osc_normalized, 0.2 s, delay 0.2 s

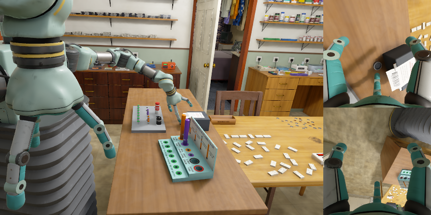R 379 -358 381, 0 0 -100, 0 100 0, 142, tips 0 -82 147, 71 41 147, -71 41 147. L 506 646 61, 38 32 -87, 77 41 49, 139, tips 0 78 146, 67 -38 146, -67 -38 147. Base. Camera 579 -617 592, -14 92 -37, 98 17 4

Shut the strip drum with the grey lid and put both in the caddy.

[0.000, 0.000, 0.000, 0.000, 0.000, 0.000, -1.00, 0.000, 0.000, 0.000, 0.000, 0.000, 0.000, 0.000, 0.000, 0.000, 0.012, 0.002, -0.014, 0.000, 0.000, 0.000, -0.96, 0.000, 0.000, 0.000, 0.000, 0.000, 0.000, 0.000, 0.000, 0.000, 0.000, 0.000, 0.000]
